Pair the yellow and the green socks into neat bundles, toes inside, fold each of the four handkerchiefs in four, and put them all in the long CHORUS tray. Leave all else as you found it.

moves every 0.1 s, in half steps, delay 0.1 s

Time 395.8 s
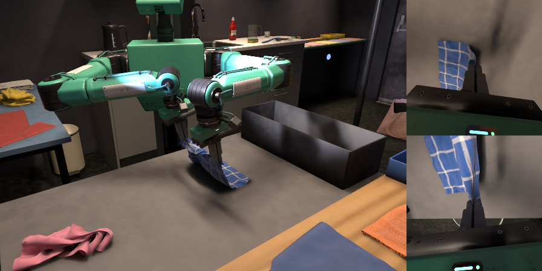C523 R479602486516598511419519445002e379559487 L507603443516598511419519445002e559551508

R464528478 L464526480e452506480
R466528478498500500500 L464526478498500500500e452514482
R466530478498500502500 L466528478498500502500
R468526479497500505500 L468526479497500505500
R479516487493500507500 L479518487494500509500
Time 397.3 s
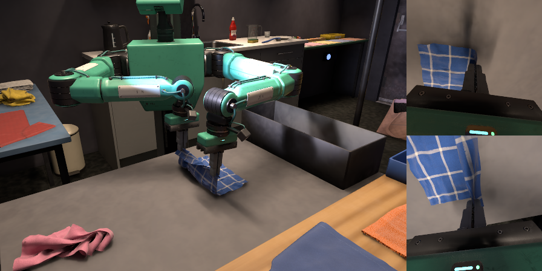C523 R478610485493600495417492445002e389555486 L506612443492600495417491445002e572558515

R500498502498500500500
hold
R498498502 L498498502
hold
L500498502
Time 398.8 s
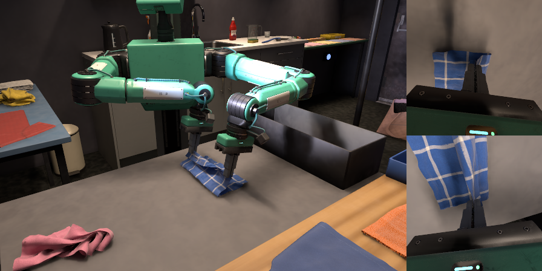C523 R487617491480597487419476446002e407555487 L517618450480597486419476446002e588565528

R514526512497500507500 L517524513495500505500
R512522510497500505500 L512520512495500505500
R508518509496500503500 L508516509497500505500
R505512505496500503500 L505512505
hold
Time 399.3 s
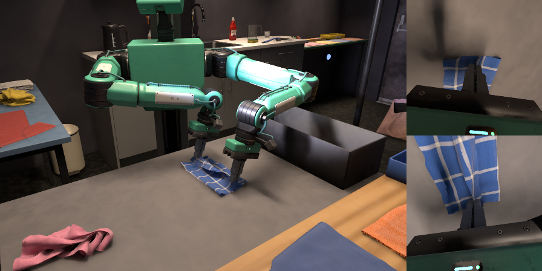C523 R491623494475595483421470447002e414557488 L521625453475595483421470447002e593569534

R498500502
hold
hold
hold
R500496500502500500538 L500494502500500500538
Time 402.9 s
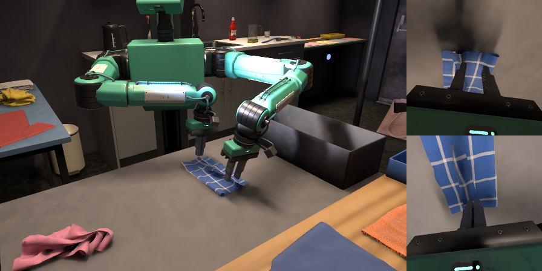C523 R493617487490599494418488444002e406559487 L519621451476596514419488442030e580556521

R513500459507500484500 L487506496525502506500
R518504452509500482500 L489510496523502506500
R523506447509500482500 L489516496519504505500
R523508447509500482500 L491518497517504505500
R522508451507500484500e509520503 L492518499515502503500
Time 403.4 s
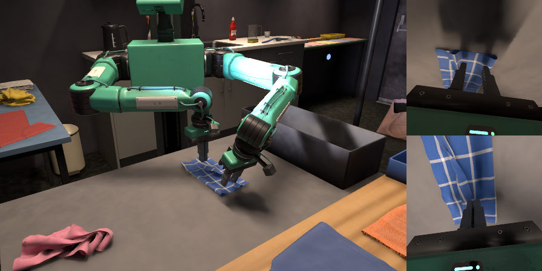C523 R497618476503600501417503444002e404563487 L516623449473590533418496443030e571559514

R519508460506500489500e509510503 L494514501511502502500
R517508471505500491500e513508502 L496510503509502503500
R511506480503500493500e511514502 L498508502
L498502500
R500498498 L498498502500500500500
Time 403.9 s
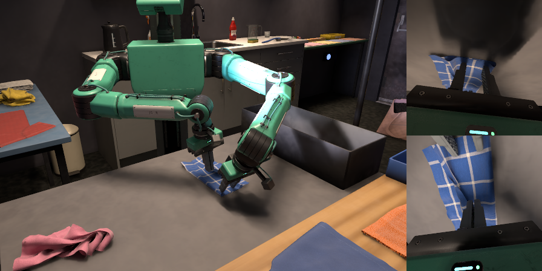C523 R502620466512599507418514444002e406567487 L515628449471586542417500444030e565563511

hold
hold
R498506502 L498500500
R500512502498500500500
R502518502 L498500502
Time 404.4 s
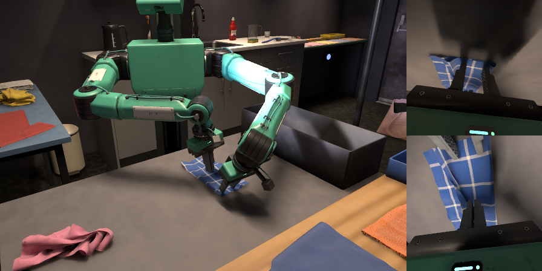C523 R502621466513599507418515444002e406567487 L515628449471586543417500444030e565563511

R502518502 L498500502
R500516502 L498502502
R500510502
R500504502
hold
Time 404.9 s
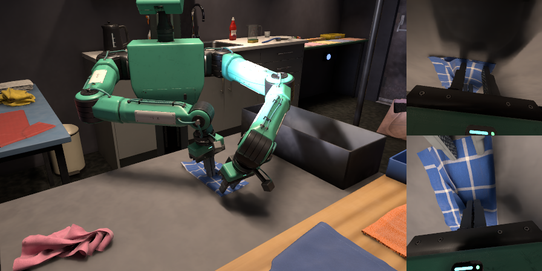C523 R503625466513599506418514444002e407570487 L515628449471586542417500444030e565564511

hold
hold
R503498508
R509498515500500502500
R514498524502500502500
R515498530504500501500
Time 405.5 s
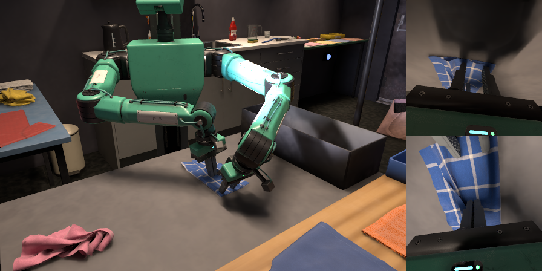C523 R505625468512599507418513444002e408570488 L515628449471586543417500444030e565564511

R510498535505500503500
R504498536505500503500
R501498538507502505500
R497498539507500505500
R493498540507500503500e502500500
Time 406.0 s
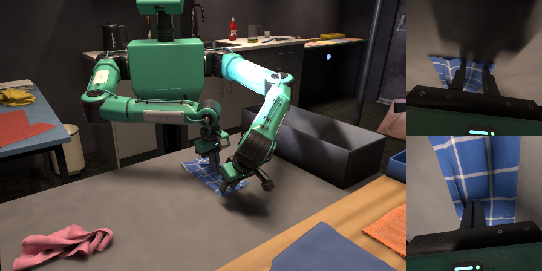C523 R507626477508599512417514445002e411571488 L515628449471586543417500444030e565564511

R488498537505500503500
R486498535505500503500
R486498537
R484498535502500502500
R484498535502500502500
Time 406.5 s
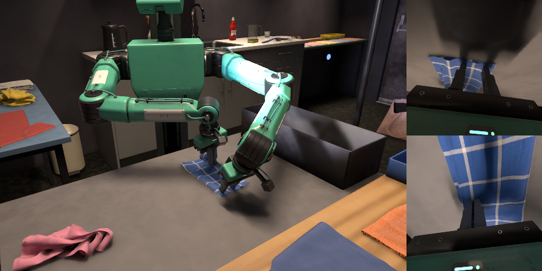C523 R504625487506599515417514446002e408571488 L515628449471586543417500444030e565564511

R484498535504500501500
R484498535
R482498534502500502500
R482498534
R484498533
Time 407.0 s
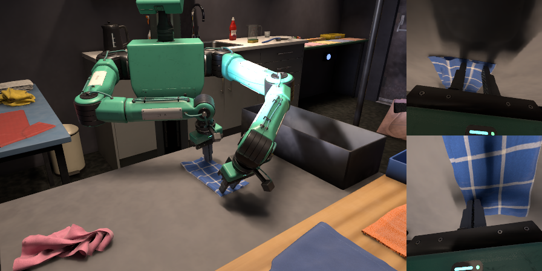C523 R501626494505598517417514446002e405572488 L515628449471586543417500444030e565564511

R484498533e487498498
R482498534
R481498532
R483498529
R486498527
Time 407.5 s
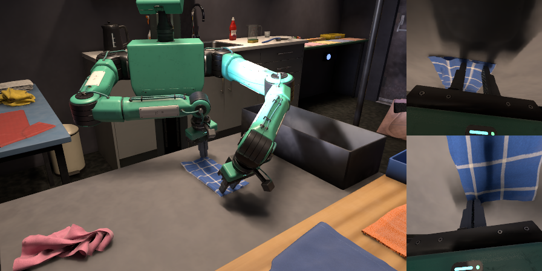C523 R497626503505598517417514446002e402572487 L515628449471586543417500444030e565564511

R489498520
R492498514
R495498509
hold
hold
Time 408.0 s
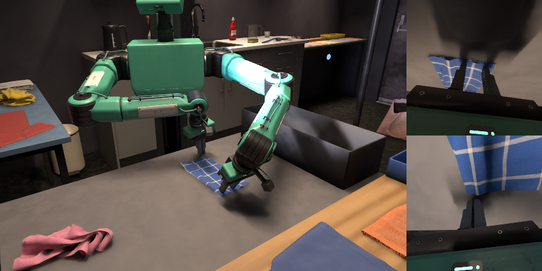C523 R495626507505598517417514446002e400573487 L515628449471586543417500444030e565564511

hold
R498482498498498500500 L502482500495504495500
R495466497496494501500 L508464497490508492500
R491456494494488501500 L510448500484512489500
R488458490492484501500 L512450508482516489500
R488466488492480499500e500482498 L512460512483522493500e520464511
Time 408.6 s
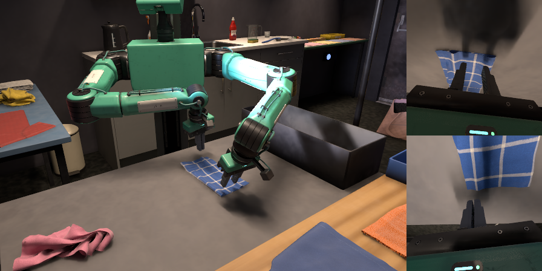C523 R494619505503599515420511441002e400569487 L517621448479590537414500449030e566559512

R488478488493476497500e491480497 L512476512485526495500
R485484484495474497500 L511484514485528497500
R482486481496474499500 L511484518487528496500
R482486479496474499500 L516484522487528496500
R481486475495474497500 L516484524487528496500
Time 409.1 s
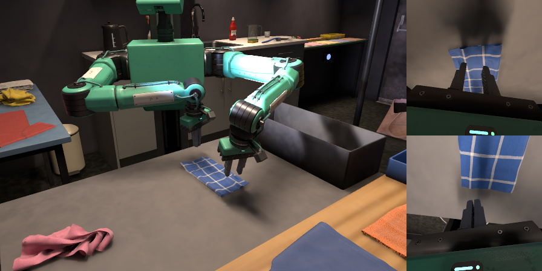C523 R490614501502599510435509425002e398564486 L521616452490595528404499471030e573552516

R479486471495474497500 L519486527485528497500
R476488470493476497500 L519486529485526497500
R477488472494478499500 L519488529487524496500
R479490475496480499500 L517488525489522496500
R484492480498484498500 L512492520493518497500
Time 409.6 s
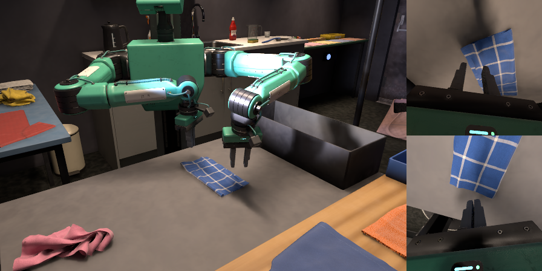C523 R485611494502600506453506412002e392562486 L526613458498598517400499495030e582549522

R487494486498488498500 L509494515495512497500
R493496493 Le503492504
hold
L498496502500500500500
hold
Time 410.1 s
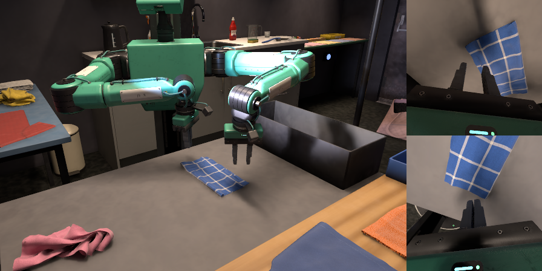C523 R483610491502600505459506409002e390561486 L528612461501599514400501502030e585547525

R498500500500500500540 L498498502500502500530
R497498492500494500540 L497498507498506500500
R495498485498486498540 L499498514496514501500
R494498477498476498536 L500498520494522503500
R493500471498470498500 L500498524492526503500
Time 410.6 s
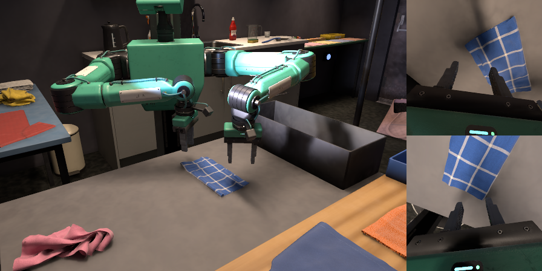C523 R483610489502600505466505406053e389561486 L528612462501599513400500509060e586547526

R494500467498468498500 L499500527492528503500
R494500468495468497500 L499500527492530501500
R497500470495468497500 L496500525490530502500
R497502472496468499500e502494500 L496498525491530504500
R499502474498468498500 L496500523492530503500
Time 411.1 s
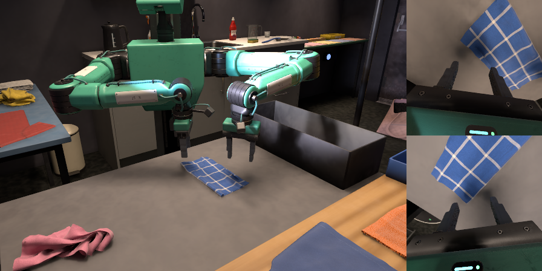C523 R482611480502600503494503400060e388561486 L528612469501600505406499535060e592548532

R502500475498468498500 L494500521492528503500
R504500477495468497500 L491502520492528503500
R506502479495468497500 L489500520492530503500e510502512
R512504476498468498500 L486502523494530501500e505498507
R517508473498468498500 L480506526496530501500e505502505
